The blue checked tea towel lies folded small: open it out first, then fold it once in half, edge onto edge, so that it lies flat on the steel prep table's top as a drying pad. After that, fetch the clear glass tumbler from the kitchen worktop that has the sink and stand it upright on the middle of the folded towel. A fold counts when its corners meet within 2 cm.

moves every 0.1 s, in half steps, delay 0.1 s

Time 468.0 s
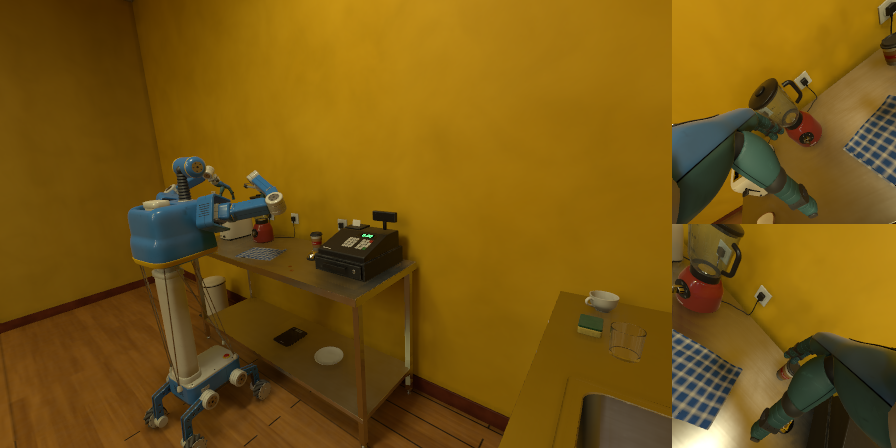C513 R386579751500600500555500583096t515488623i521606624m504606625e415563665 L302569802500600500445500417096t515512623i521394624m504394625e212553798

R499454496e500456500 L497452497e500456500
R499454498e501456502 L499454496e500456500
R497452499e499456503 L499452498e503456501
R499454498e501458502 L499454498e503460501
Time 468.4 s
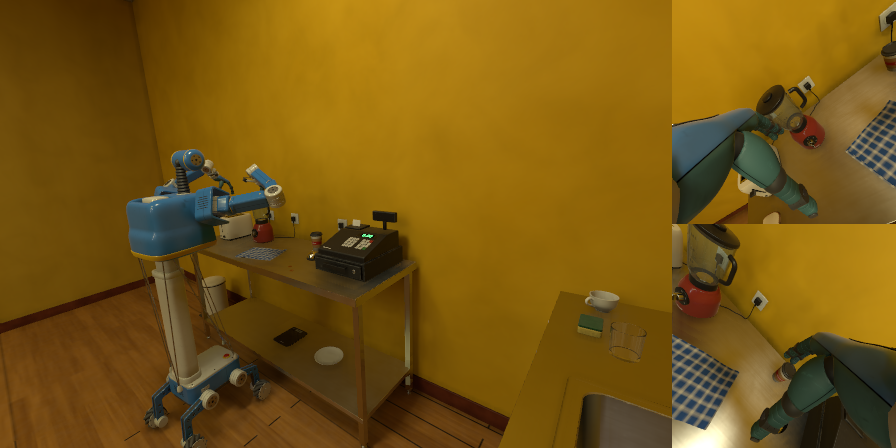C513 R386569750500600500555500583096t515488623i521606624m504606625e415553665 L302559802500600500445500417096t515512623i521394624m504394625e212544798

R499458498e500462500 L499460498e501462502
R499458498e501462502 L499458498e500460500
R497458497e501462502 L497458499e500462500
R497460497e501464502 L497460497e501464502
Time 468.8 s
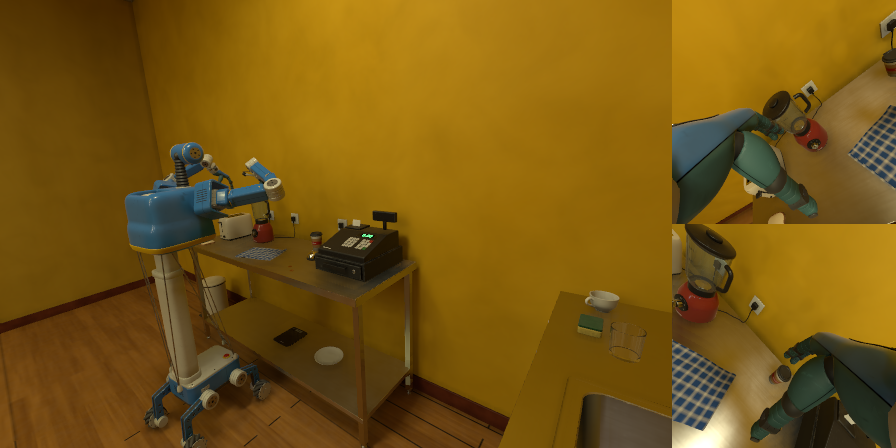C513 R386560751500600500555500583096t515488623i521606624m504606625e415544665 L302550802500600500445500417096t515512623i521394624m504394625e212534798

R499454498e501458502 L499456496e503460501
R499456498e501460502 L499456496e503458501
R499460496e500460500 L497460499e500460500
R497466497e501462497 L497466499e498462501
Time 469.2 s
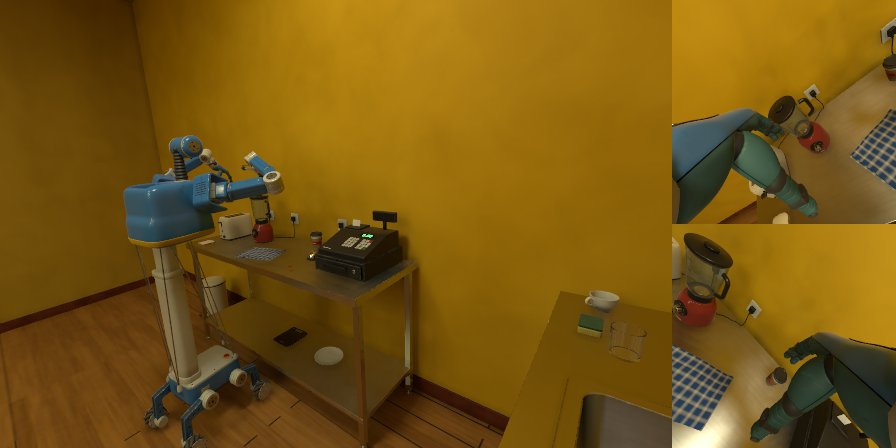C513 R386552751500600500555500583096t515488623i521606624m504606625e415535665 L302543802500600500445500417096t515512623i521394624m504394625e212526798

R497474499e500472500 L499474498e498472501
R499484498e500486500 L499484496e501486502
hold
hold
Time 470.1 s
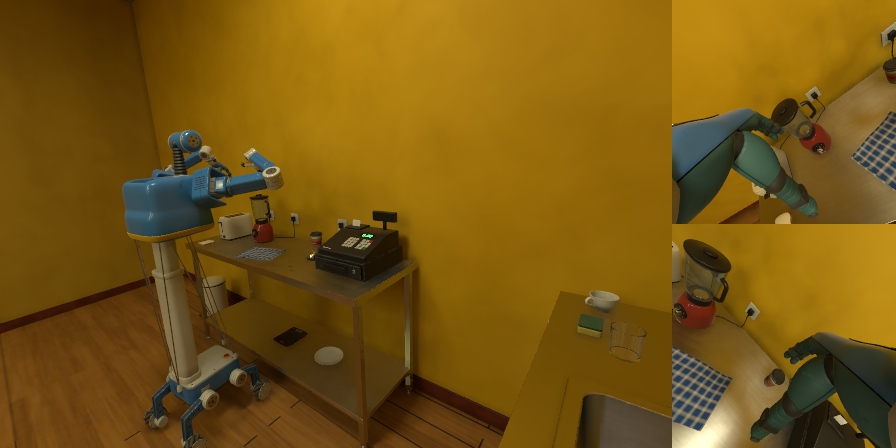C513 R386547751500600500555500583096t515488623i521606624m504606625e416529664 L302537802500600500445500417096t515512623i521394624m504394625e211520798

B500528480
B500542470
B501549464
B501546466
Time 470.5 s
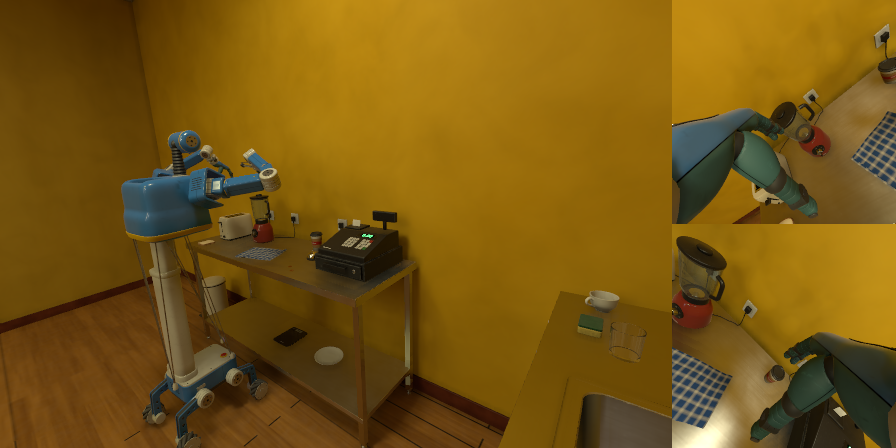C513 R384548748499600500560500580096t515488623i521606624m504606625e406529664 L303537804499600501440500420096t515512623i521394624m504394625e208520807

B500537473
B500521485
hold
hold
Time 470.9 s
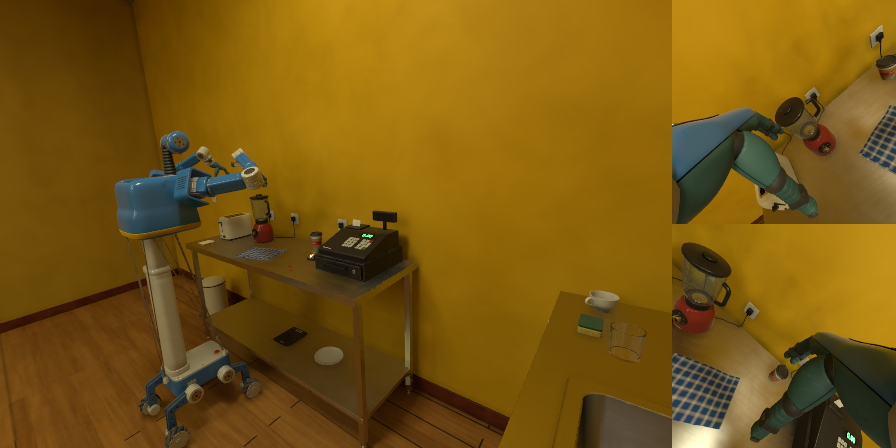C513 R370546754501600499566500576096t515488623i521606624m504606625e391529662 L293538816501600499434500424096t515512623i521394624m504394625e206520821

hold
hold
hold
hold
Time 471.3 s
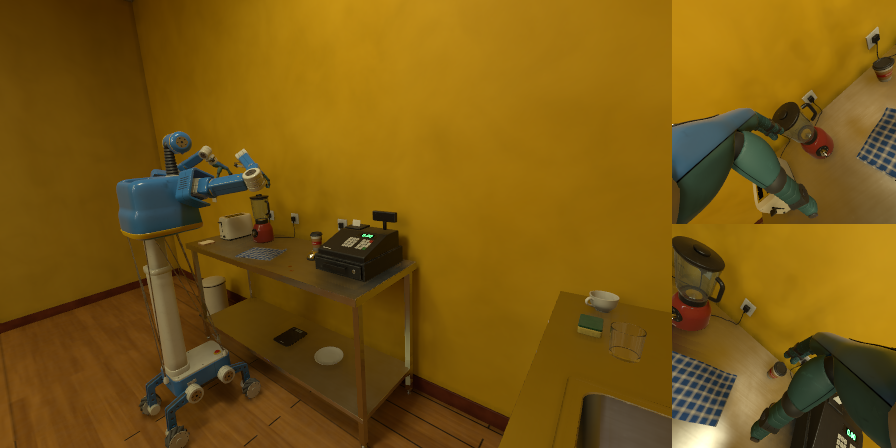C513 R376548749499600500566501575096t515488623i521606624m504606625e391529659 L300537811499600500434500425096t515512623i521394624m504394625e210519821

hold
hold
hold
hold
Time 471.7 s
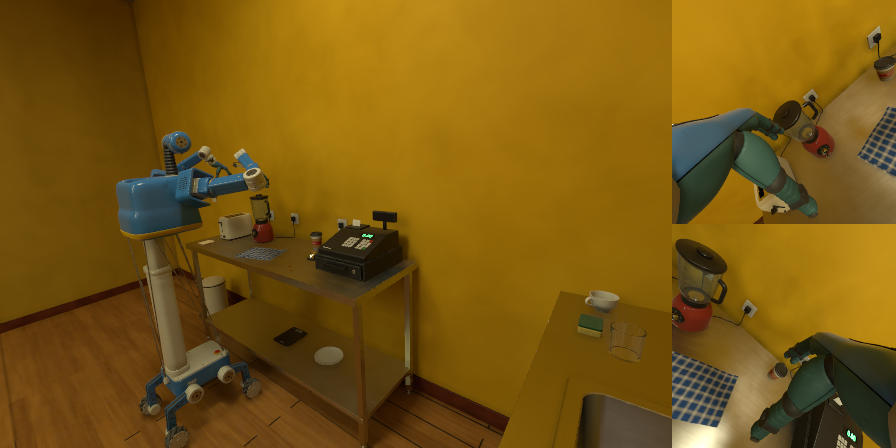C513 R373547751500600500566500575096t515488623i521606624m504606625e391529662 L296537814500600500434500425096t515512623i521394624m504394625e207520821

R503508490500504500500t500511501i500489501m500488500 L502506489t500489501i500511501m500512500
R495520493500506500500 L498518488
R484538501502512499500t500513501i500487500m500488500 L487538494500498500500t500487501i500513500m500512500
R474556509502518499500t500503500i500499500m500499500 L476556498500496500500t500488500i500511500m500512500
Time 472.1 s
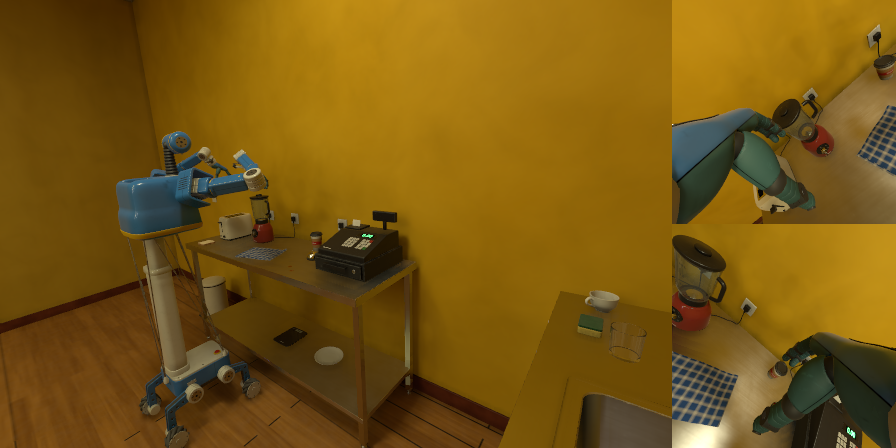C513 R373549751500600499568500574085t515496624i521596626m504597625e392530663 L296540813500600500434500425086t515504624i521404626m504403625e205520821

R463574515500524500500t500513501i500493501m500496500 L466576499500496500500t500488500i500512500m500512500
R458586519500528500500t500504500i500496500m500498500 L462588500500496500500t500488500i500511500m500512500
R456592519500530500500t500514500i500489500m500494500e502524561 L460594499500494500500t500494500i500505500m500502500
R459588516500530500500t500497499i500500499m500497500e499500559 L463592496i500503500m500504500
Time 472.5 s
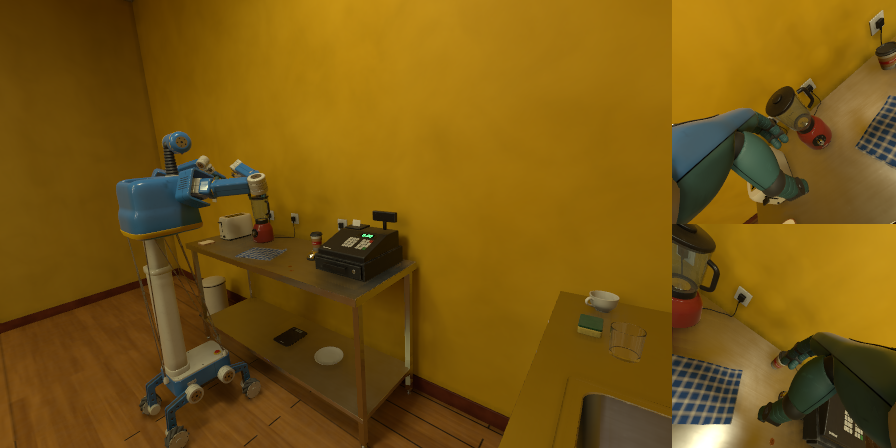C513 R366565754500600500579500561069t515507625i521589626m504592625e393537672 L291556813500600500436500423058t515490625i521418625m504417625e196524818

R471558508500520500500e498492543 L477562493500498500500t500496500i500504500e476532491
R485528501500510500500e498498524 L489530493t501485498i500511499m500507499e498554505
R493516498500506500500t500497500i500502500e497500516 L500514494502500499500t500496500i500503500m500502500e512580515
R496514499500506500500e501500515 L509508490506506500500t500503500i500497500e548640522
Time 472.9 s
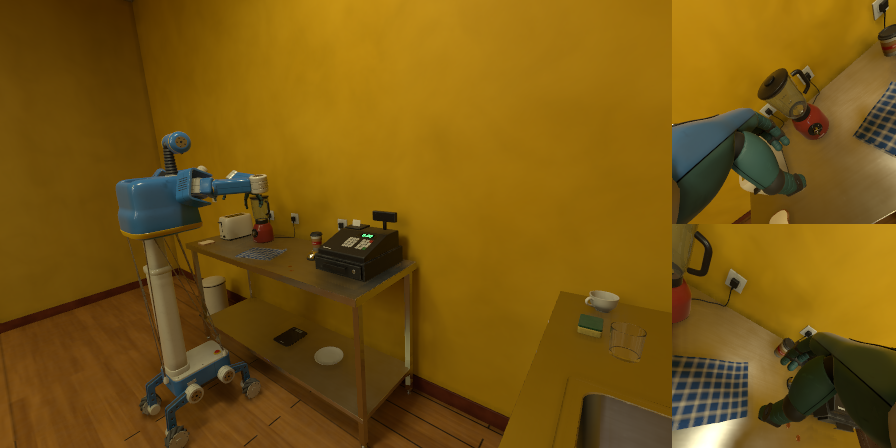C513 R360579757500600500587500548068t515506624i521588625m504589625e392537681 L285570813500600500438500422050t515486625i521422625m504420625e189531815

R496514499500506500500e498500511 L504510494504504501500m500498500e573702511
R494514502500504500500e499500511 L486516503496494501500e575700485
R492514501500504500500e498500511 L482512504496492499500m500499500e555632475
R489514499500506500500e498500513 L491504499498496501500e541572484
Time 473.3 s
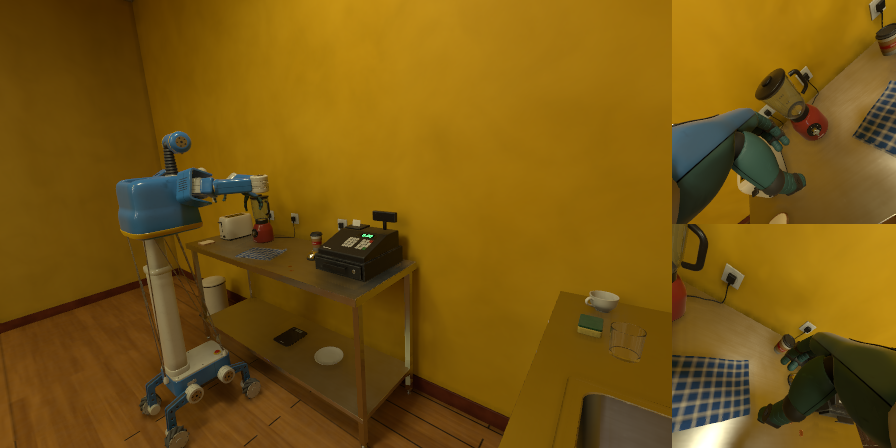C513 R359583757500600500590500544070t515504624i521589625m504589625e392537684 L285573812500600500438500422049t515485624i521421625m504421625e201566816

R490512497500506500500e498500513 L496498495e531538491
R493514498500506500500e498500513 Le518518496
R494514500502506499500e498500513
R494510500e499500509
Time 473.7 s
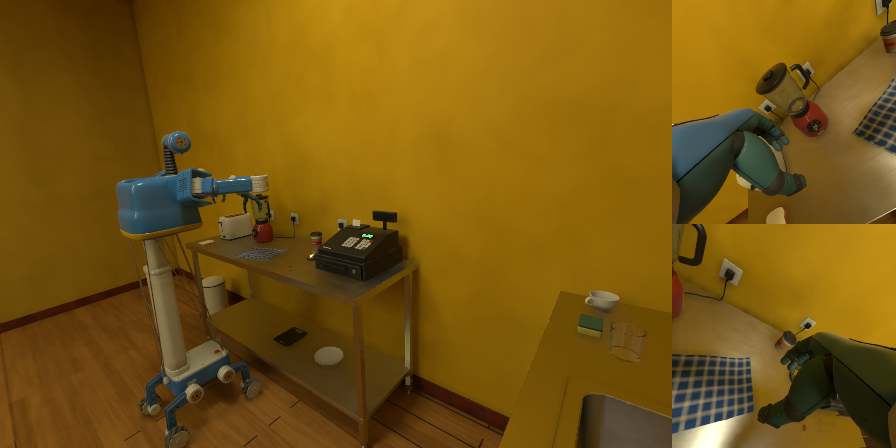C513 R357586758500600500591500540070t515504624i521589625m504589625e392537687 L284574813500600499439499421050t515486624i521421625m504421625e207577813

hold
hold
hold
hold
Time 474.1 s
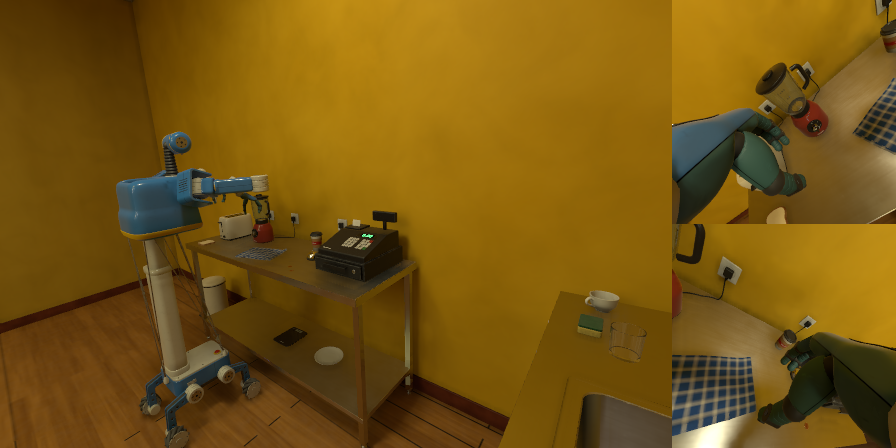C513 R357588758500600500592500539070t515504624i521589625m504589625e391537688 L284574813500600499439499421050t515486624i521421625m504421625e207577813

R499498498
hold
L499494496
hold
hold
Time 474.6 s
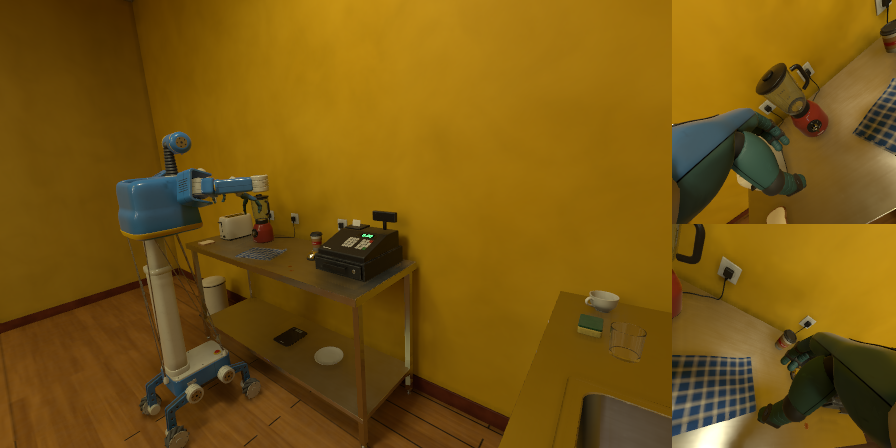C513 R357588758500600500592500539070t515504624i521589625m504589625e391537688 L284574812500600500439500421050t515486624i521421625m504421625e207577814

R499498496 L499498498
R494506500500504500500 L499506503e484492497
R489518504501508502500e496500525 L497514510e468488494
R479536512501514502500e490494544 L495530521500498500500e451480492
R470552519500520500500e481494566 L494544532502496499500e441476489
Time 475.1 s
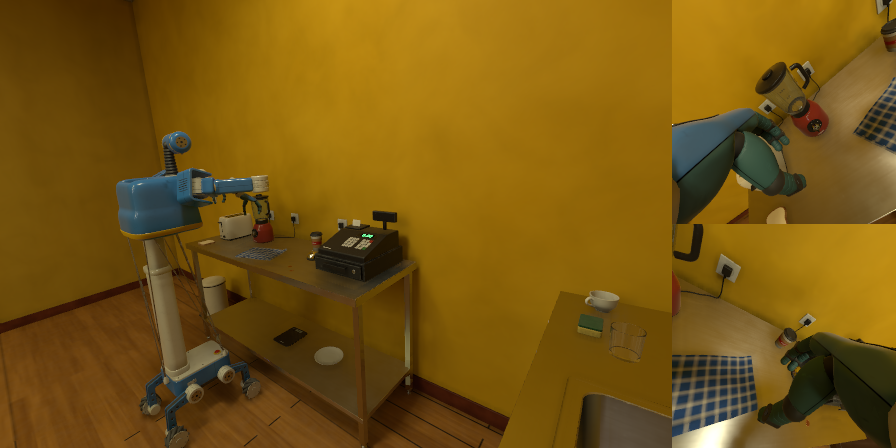C513 R356590759500600500593500536070t515504624i521589625m504589625e391537691 L284575813500600500439499421050t515486624i521421625m504421625e204576813

R460568524500528500500e471498586 L493558541502496499500e446492478
R454578526500532500500e461506596 L489568542499496498500e455512469
R452584525500534500500 L486574534499494498500
R450588520500534500500e446538589 L484578527502494499500
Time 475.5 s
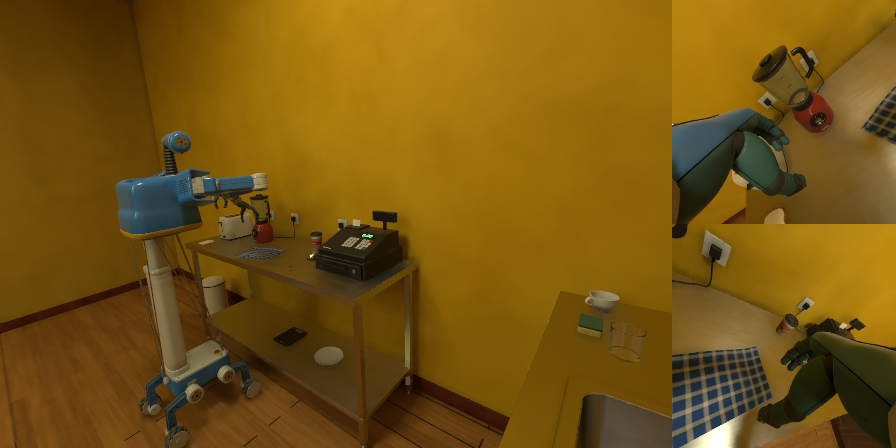C513 R348605764500600500598500518070t515504624i521589625m504589625e385537708 L283588822500600500442500419050t515486624i521421625m504421625e192574809

R450588513500534500500e446544576 L482578515502494499500e472540457
R450586513502534499500e446566559 L479578507500494500500e473542452
R449586511503532501500e447580544 L477576502500494500500
R453582510503530501500e445576536 L478576499502494499500
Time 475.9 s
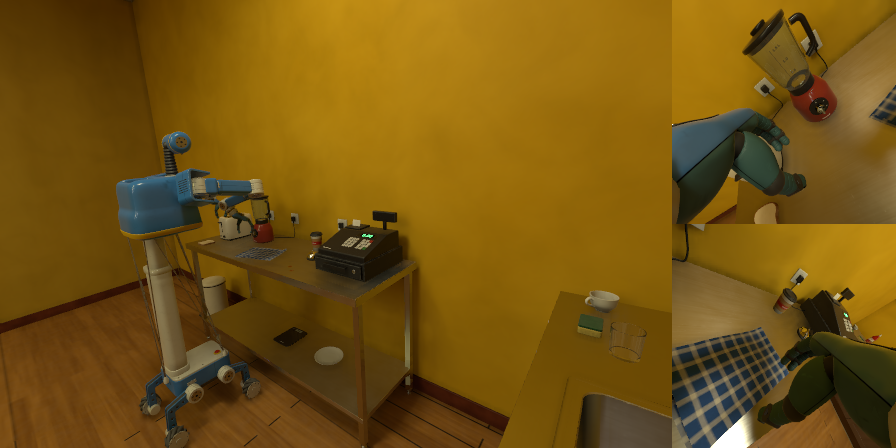C513 R337625769500600500600500491070t515504624i521589625m504589625e373549724 L279606827500600500445500416050t515486624i521421625m504421625e185582800

R455580511500530500500 L477576495
R460574512500526500500 L477570495
R467562509503522501500 L478562493500498500500
R475550507503518501500 L482550489
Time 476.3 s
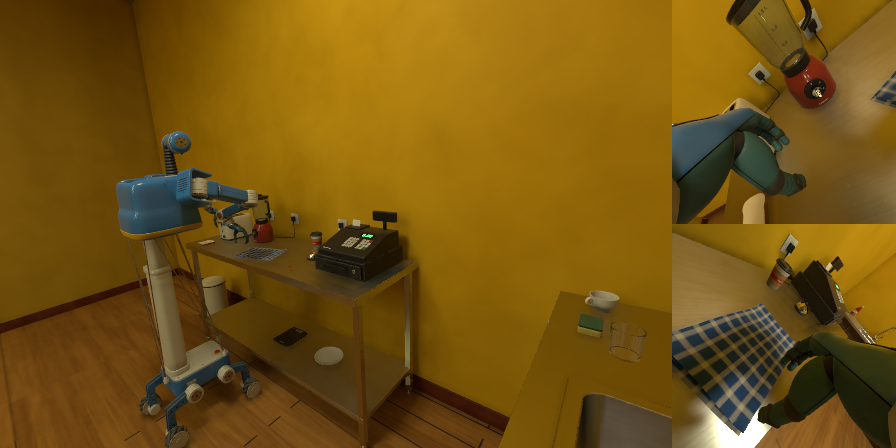C513 R327643772500600500595500470070t515504624i521589625m504589625e361565731 L274623827500600500448500415050t515486624i521421625m504421625e179586791

R482534504500512500500 L486532490
R490520501500506500500 L493518492
R496506499 L498506494
R499500498
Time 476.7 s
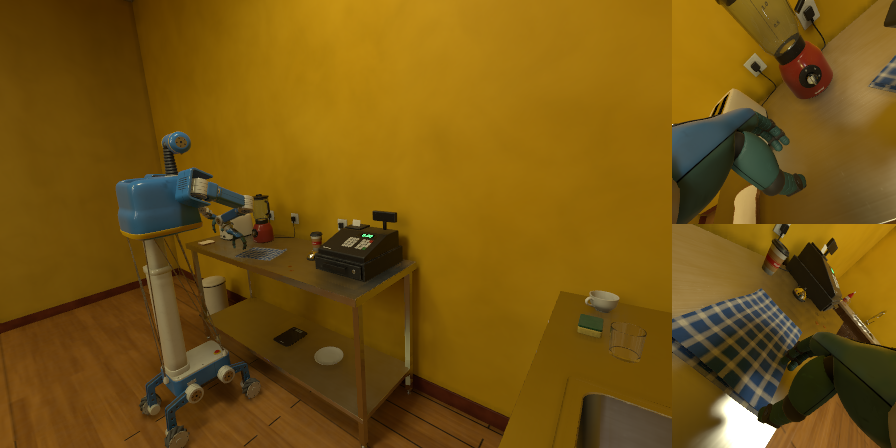C513 R323651774500600500592500460070t515504624i521589625m504589625e355572732 L270631826500600500448500414050t515486624i521421625m504421625e176588786

hold
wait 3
R499496496
R499494496
hold
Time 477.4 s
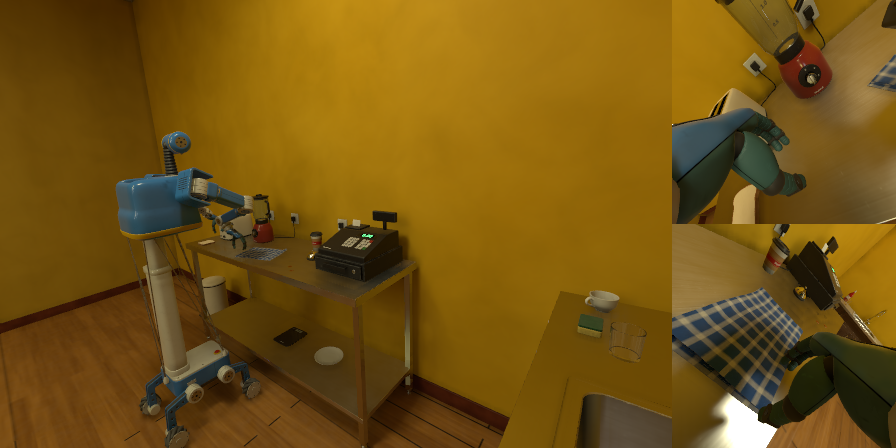C513 R323652774500600500592500461070t515504624i521589625m504589625e355572732 L270632826500600500448500414050t515486624i521421625m504421625e176588785

hold
hold
R502502495
R502508495
R504518494500502500500
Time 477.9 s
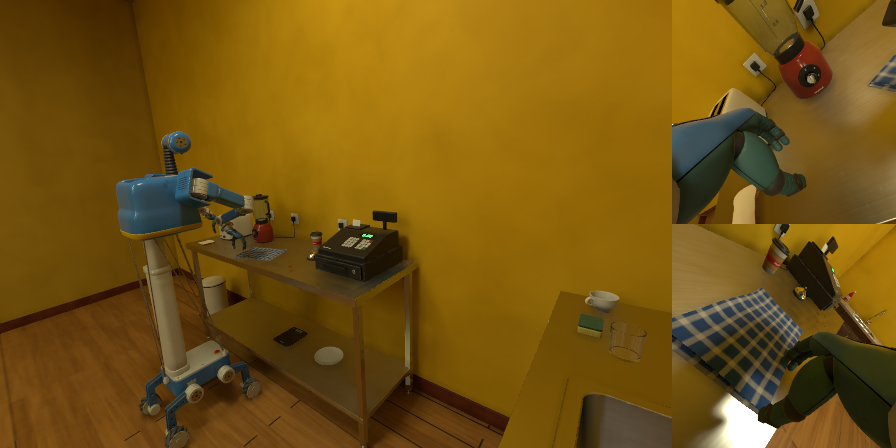C513 R323652774500600500592500461070t515504624i521589625m504589625e355572732 L270632826500600500448500414050t515486624i521421625m504421625e176588785

R506526492e494508500
R507530491
R506528492
R504522492
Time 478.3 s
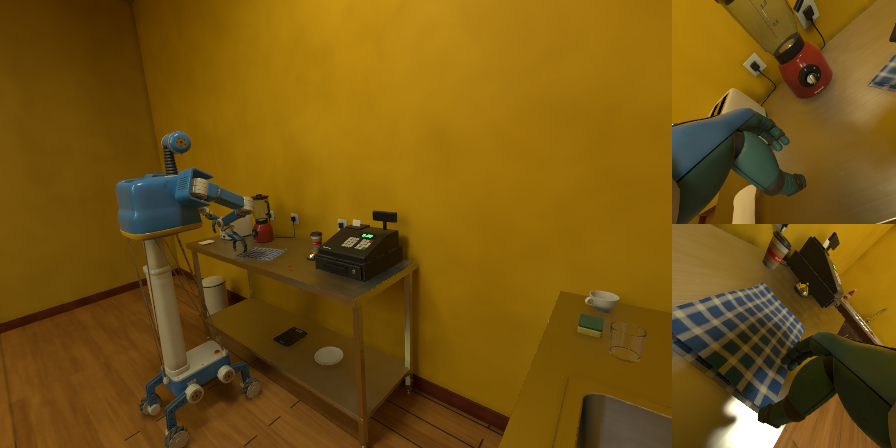C513 R324657773500600500592500460070t515504624i521589625m504589625e354574732 L270632826500600500448500414050t515486624i521421625m504421625e176588785

R502512495
hold
R501500497
hold
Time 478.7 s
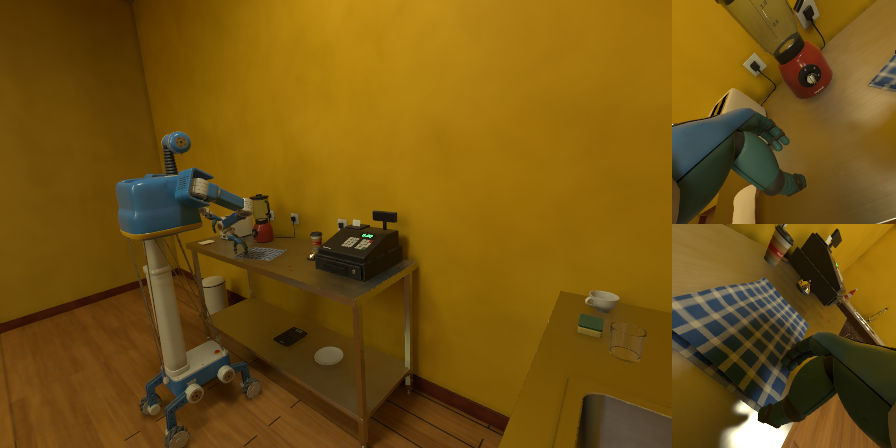C513 R324661772500600500592500460070t515504624i521589625m504589625e353576731 L270631826500600500448500414050t515486624i521421625m504421625e176588785

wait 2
R499498496
R501502496
R501504497
R499504498
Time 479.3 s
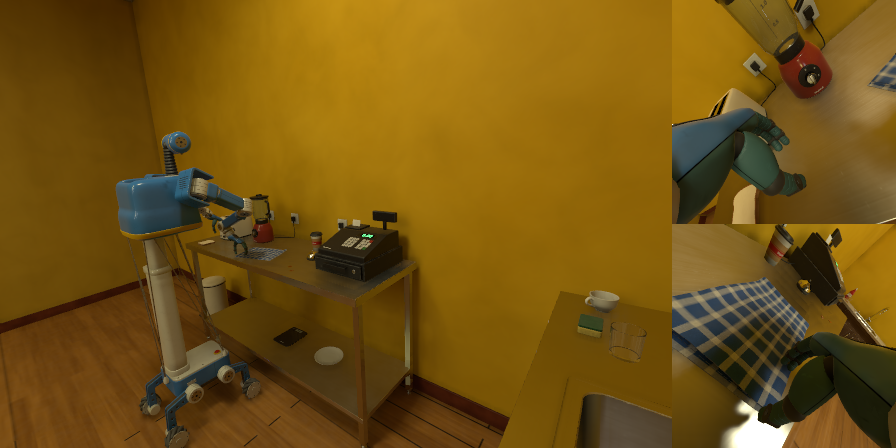C513 R324661772500600500592500460070t515504624i521589625m504589625e353576731 L270632826500600500448500414050t515486624i521421625m504421625e176588785

R499502496
R501502496
R501504497
R499504498
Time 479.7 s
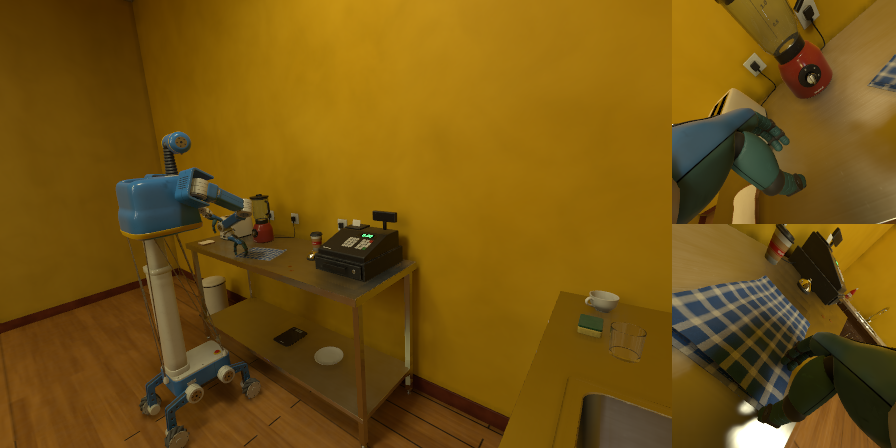C513 R324663772500600500592500460070t515504624i521589625m504589625e353577731 L270632826500600500448500414050t515486624i521421625m504421625e176588785

R499502498
R501502497
R501504497
R499496498
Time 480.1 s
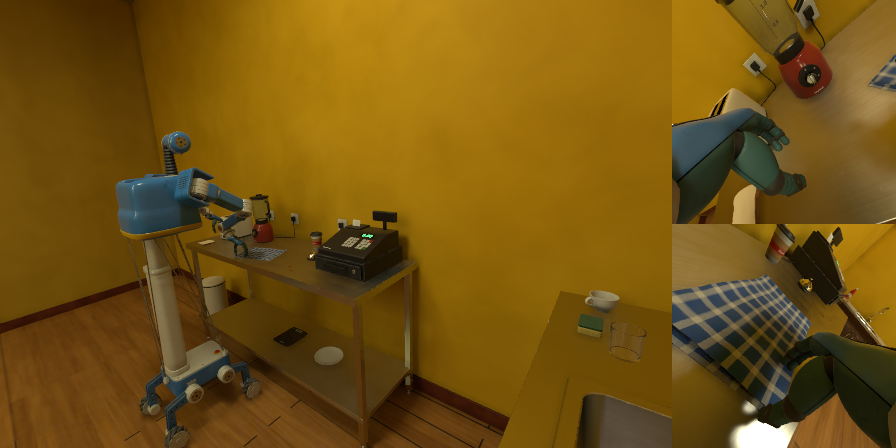C513 R324663772500600500592500460070t515504624i521589625m504589625e352577731 L270631826500600500448500414050t515486624i521421625m504421625e176588785

hold
hold
hold
hold
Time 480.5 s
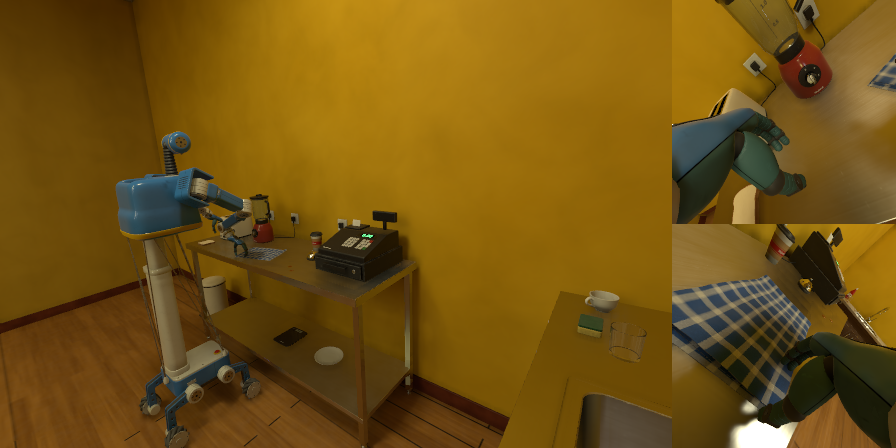C513 R324663772500600500592500460070t515504624i521589625m504590625e352577731 L270632826500600500448500414050t515486624i521421625m504421625e176588785

hold
Rt500505500i500494500m500495500
hold
Rt500505500m500495500
Rt500504500i500495500m500495500
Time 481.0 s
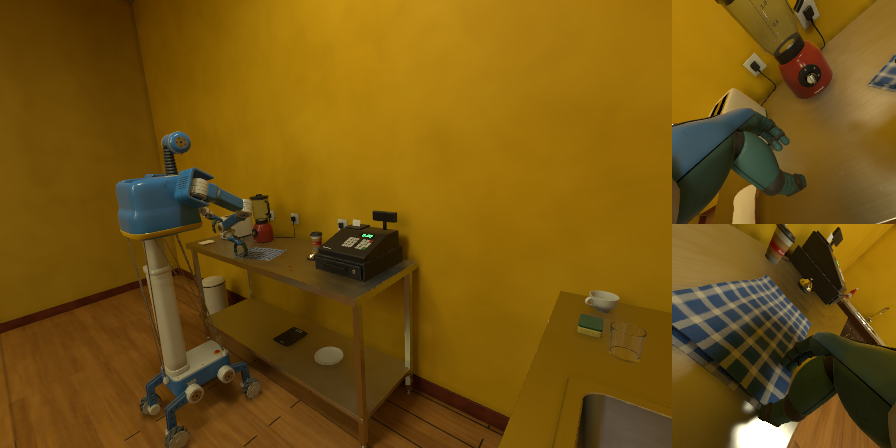C513 R324663772500600500592500460063t515507624i521585625m504586625e352577731 L270631826500600500448500414050t515486624i521421625m504421625e176588785

Rt500504500i500495500m500495500
Rt500504500i500495500m500495500
Rt500504500i500495500m500495500
Rt500504500i500495500m500495500
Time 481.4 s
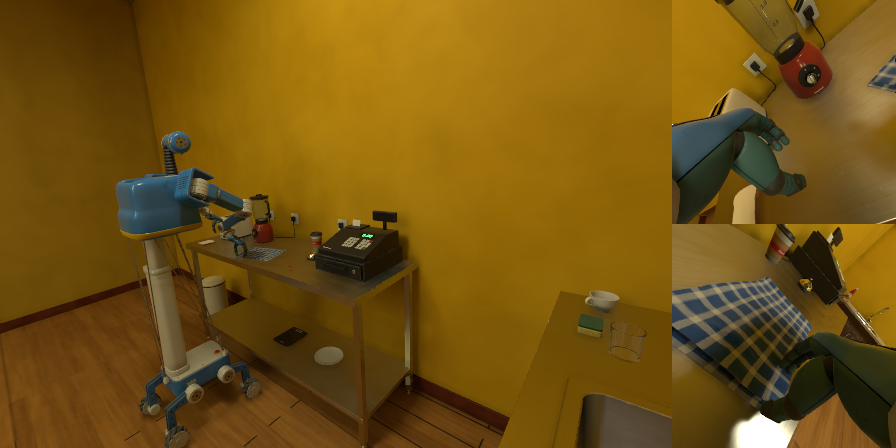C513 R324663772500600500592500460054t515512624i521580625m504581625e352577731 L270631826500600500448500414050t515486624i521421625m504421625e176588785

Rt500504500i500495500m500495500
Rt500504500i500495500m500495500
Rt500504500i500495500m500495500
Rt500504500i500495500m500495500
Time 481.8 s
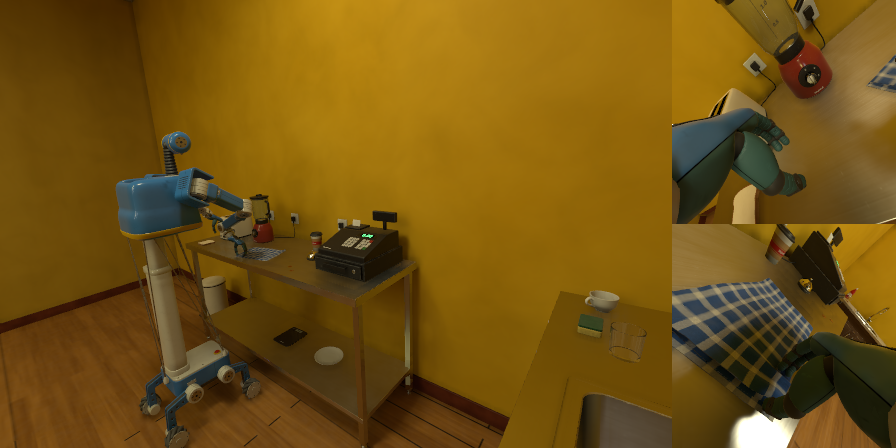C513 R324663772500600500592500460044t515516624i521574625m504575625e352577731 L270632826500600500448500414050t515486624i521421625m504421625e176588785

Rt500504500i500495500m500495500
Rt500505500i500495500m500495500
Rt500505500i500495500m500495500
Rt500505500i500495500m500495500
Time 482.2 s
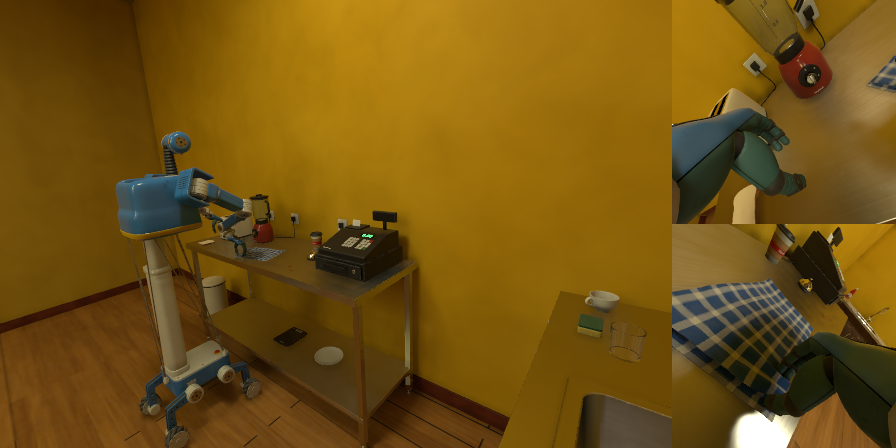C513 R324663772500600500592500460034t515520624i521569625m504570625e352577731 L270631826500600500448500414050t515486624i521421625m504421625e176588785

Rt500505500i500495500m500495500
Rt500505500i500494500m500495500
Rt500505500i500494500m500495500
Rt500505500i500494500m500495500
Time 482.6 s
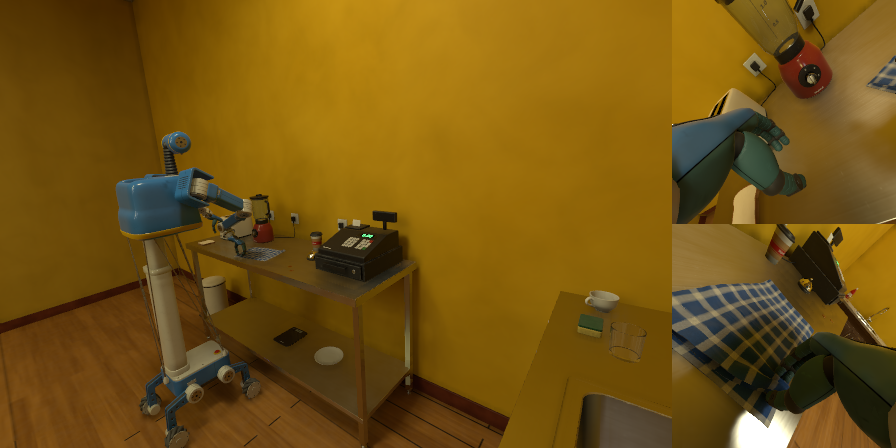C513 R324663772500600500592500460022t515526625i521563626m504564625e352577731 L270632826500600500448500414050t515486624i521421625m504421625e176588785

Rt500505500i500494500m500495500
Rt500505500i500493500m500495500
Rt499506500i500493500m500494500
Rt499507500i500492499m500494500
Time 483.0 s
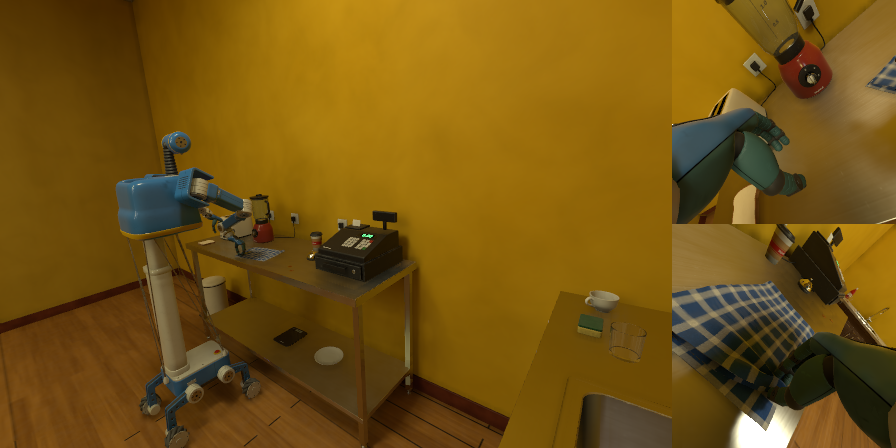C513 R324663772500600500592500460012t516530625i521557626m504558626e352577731 L270631826500600500448500414050t515486624i521421625m504421625e176588785

Rt500508499i500491497m500493499
Rt500504499m500493499
Ri500496499m500493499
Rt501511497i499495498m500497498
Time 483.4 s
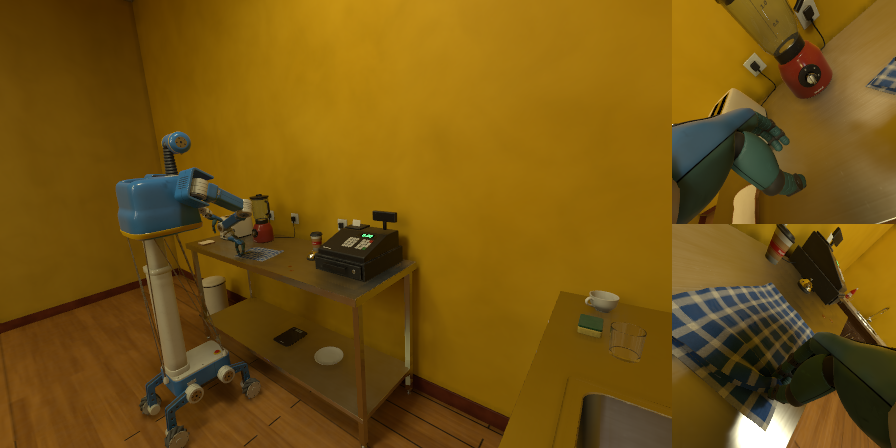C513 R324663772500600500592500460006t515531626i522552626m504553627e352577731 L270631826500600500448500414050t515486624i521421625m504421625e176588785

Rt502522493i498488495m500495496
Rt503532488i497481491m501491494
Rt504534486i497479490m501490494
hold
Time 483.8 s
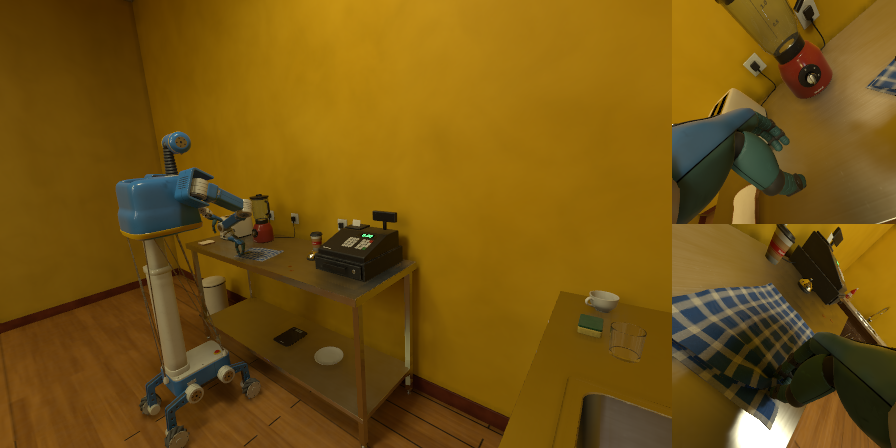C513 R324663772500600500592500460002t514534625i522550625m504552626e352577731 L270632826500600500448500414050t515486624i521421625m504421625e176588785

hold
hold
R505496496
R509490497
R516478499
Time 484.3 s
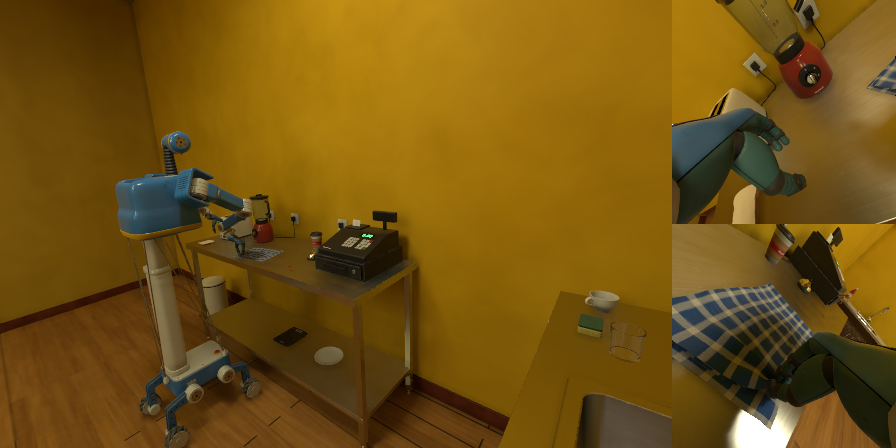C513 R325662772500600500592500460002t514534625i522549625m504552626e353577731 L270632826500600500448500414050t515486624i521421625m504421625e176588786

R523466498m501489494
R531456498
R533450497
R531454498
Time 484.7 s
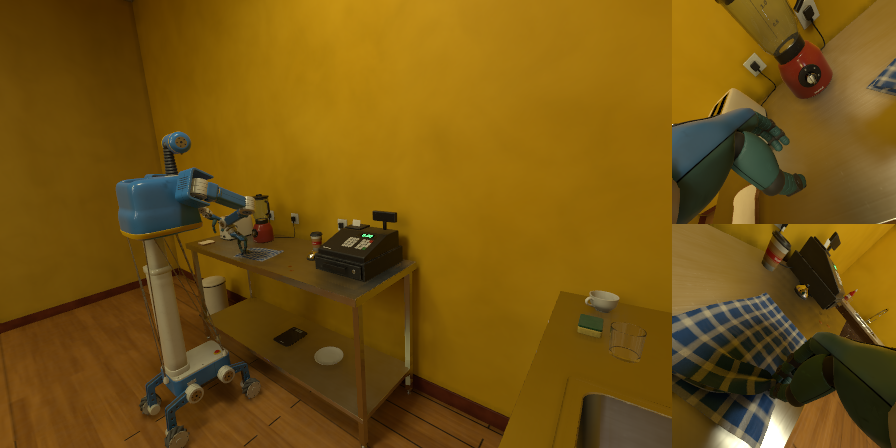C513 R330655772500600500592500460002t514534625i522549625m504552626e358573729 L270632826500600500448500414050t515486624i521421625m504421625e176588786

R527462499499502498500
R519472500
R510482499500500500500
R505490496
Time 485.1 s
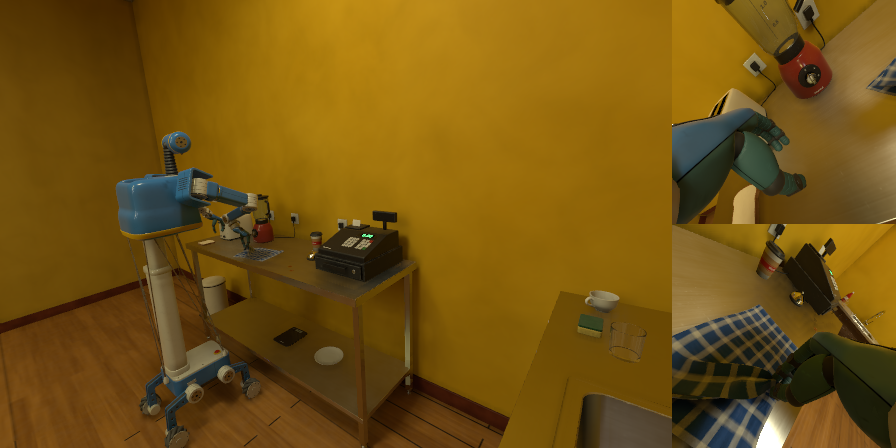C513 R335648772500600500591500459002t514534625i522549625m505552626e363568728 L270631826500600500448500414050t515486624i521421625m504421625e176588785

hold
hold
hold
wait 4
R508492497e503488503 L504498492
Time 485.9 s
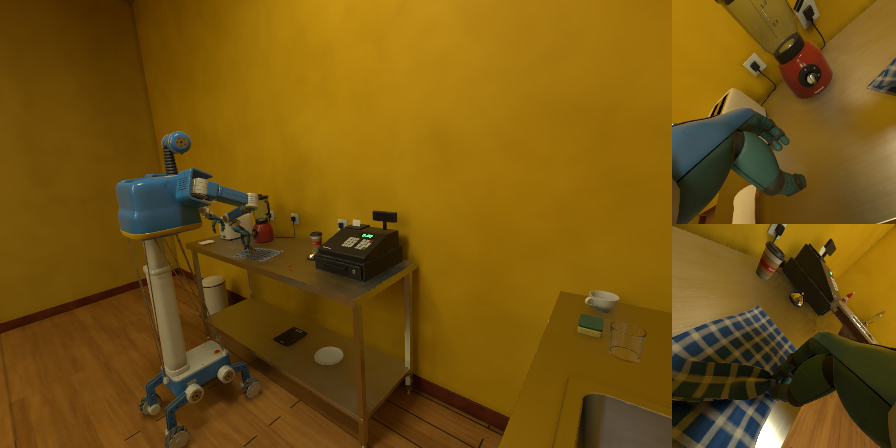C513 R336648772500600500591500459002t514534625i522549625m505552626e364568728 L270632826500600500448500414050t515486624i521421625m504421625e176588785

R518484498 L508502487
R531472498 L516506480
R546462497 L522510473
R561448500 L529516462
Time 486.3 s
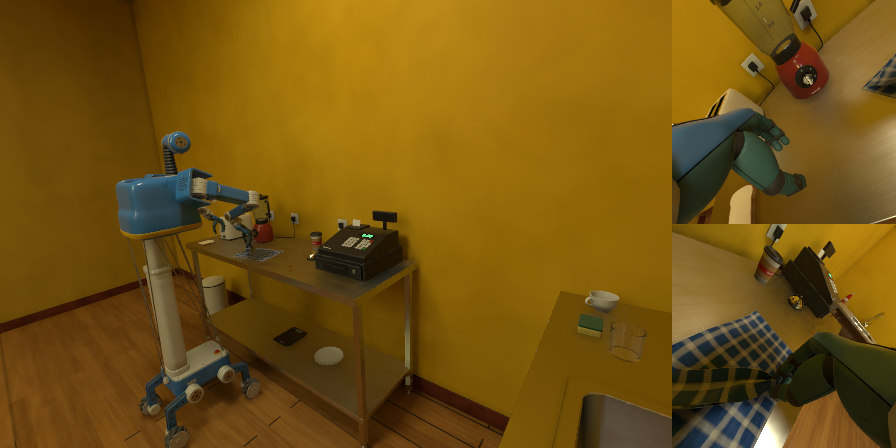C513 R340644772500600500591500459002t514534625i522549625m505552626e366564727 L273633823500600500448500414050t515486624i521421625m504421625e177590785

R573438498 L536518456
R580436493 L540520450500498500500
R585440490 L541520448
R587448483e540452457 L545518446
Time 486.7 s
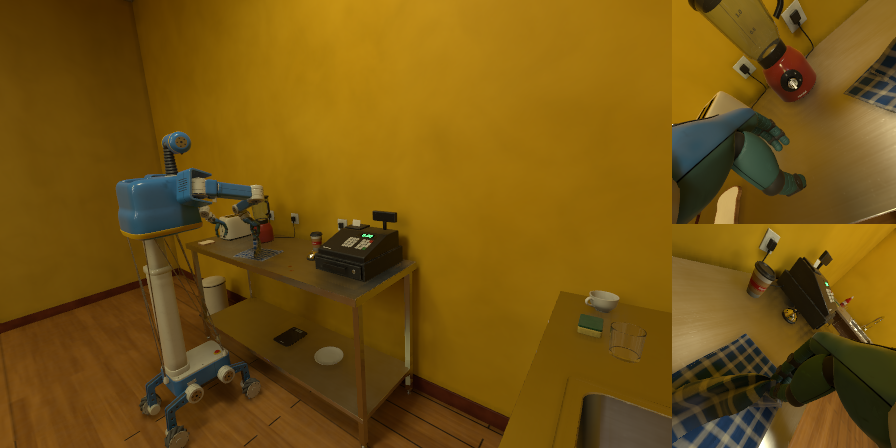C513 R356631772500600500591500459002t514534625i522549625m505552626e375555720 L280638814500600500449500414050t515486624i521421625m504421625e183597783

R589452476e540448450 L547516446500498500500
R591458469 L551514444
R591464464 L552514442500496500500
R591470456 L556514441e560532483
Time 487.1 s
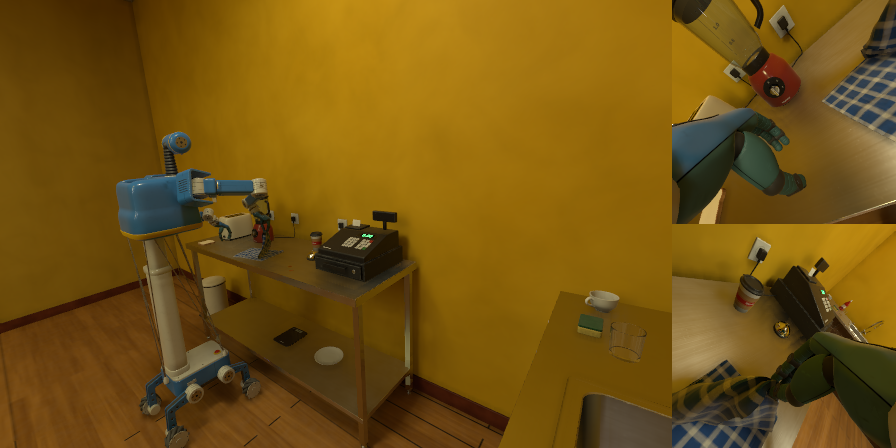C513 R376622767500600500591500459002t514534625i522549625m505552626e384545709 L291642802500600500450500413050t515486624i521421625m504421625e194606779

R585474447 L556514441
R580478436 L558516442
R571480431e521472419 L558518442500498500500
R565484425e515472421 L559520444
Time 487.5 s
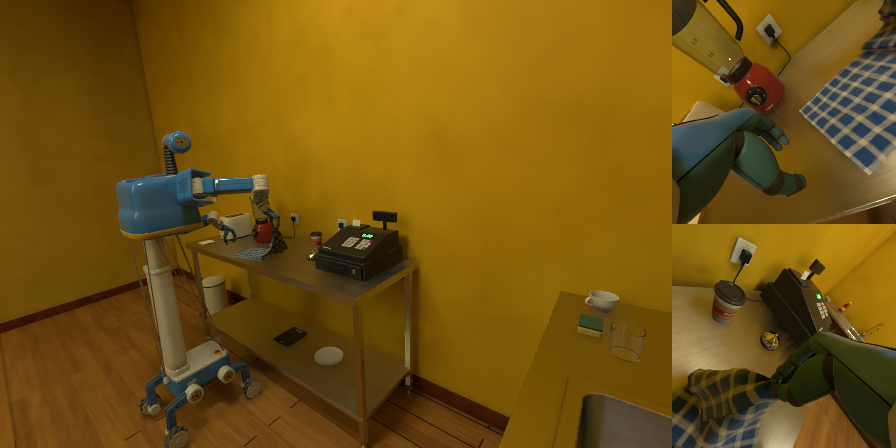C513 R394617755500600500591500459002t514534625i522549625m505552626e390539693 L303646790500600500451500413050t515486624i521421625m504421625e207613774

R558488423e510476420 L556520447
R548490431e506482430 L548516454
R536492445e501484449 L538512464
R523494462 L526510476
